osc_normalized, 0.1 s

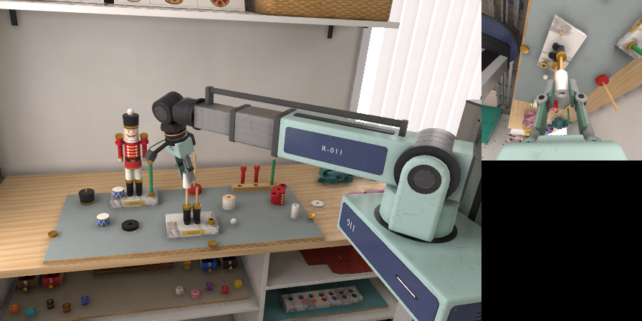R 475 -477 201, -23 -14 -96, 50 -87 1, 23. Base. Camera 585 594 705, -23 -89 -38, -97 23 6

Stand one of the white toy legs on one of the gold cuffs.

[0.000, -0.001, -0.071, 0.000, 0.000, 0.000, 1.00, 0.000, 0.000, 0.000]
